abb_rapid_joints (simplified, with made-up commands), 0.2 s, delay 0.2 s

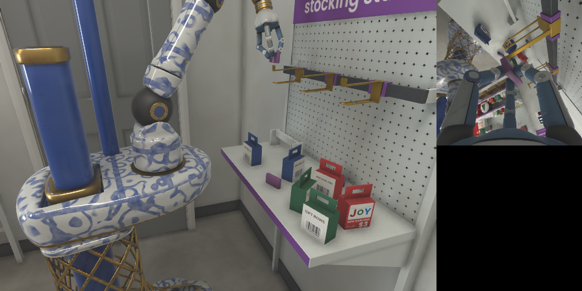R joints -6 29 31 58 -34 106 99, 526 108 406, 2 -36 -93, 32 -88 35, 17, tips 0 -16 146, 15 8 148, -13 10 147. Torso joints 578. Base. Camera -79 -716 461, 39 84 -38, 90 -43 -2
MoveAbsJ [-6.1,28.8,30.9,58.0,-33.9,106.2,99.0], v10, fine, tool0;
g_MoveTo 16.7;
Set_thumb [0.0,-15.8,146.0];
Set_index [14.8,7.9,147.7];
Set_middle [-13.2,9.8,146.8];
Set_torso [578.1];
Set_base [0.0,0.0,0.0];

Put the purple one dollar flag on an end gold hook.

MoveAbsJ [-5.7,27.1,30.9,62.2,-34.1,102.5,100.5], v100, fine, tool0;
g_MoveTo 1.8;
Set_thumb [0.0,-13.3,144.8];
Set_index [7.8,4.4,144.9];
Set_middle [-8.4,8.6,144.9];
